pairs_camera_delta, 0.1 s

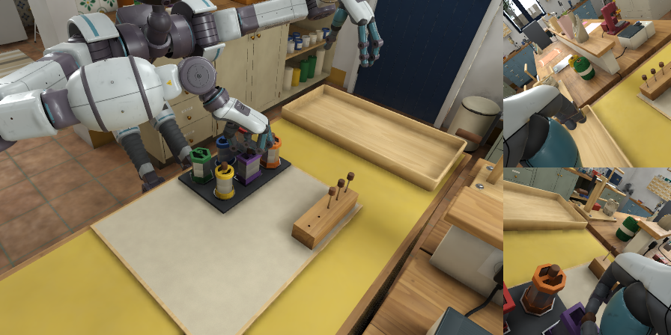R -3 -37 883, 2 75 66, 98 13 -18, 2, tips 24 41 132, 27 71 135, 9 56 79. L 275 -334 966, -4 76 64, -62 -52 58, 119, tips 21 14 152, 30 -130 154, 6 -130 154. Camera 651, 4 -76 -64

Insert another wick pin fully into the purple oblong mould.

R: position x=+0 y=+1 z=+1 rotation rx=-0.1 ry=-0.1 rz=+0.1 grip=-2 thumb thumb_x=+1 thumb_y=+0 thumb_z=-1 index index_x=+1 index_y=-1 index_z=-1 middle middle_x=+0 middle_y=+0 middle_z=+0 | L: position x=+0 y=+0 z=+0
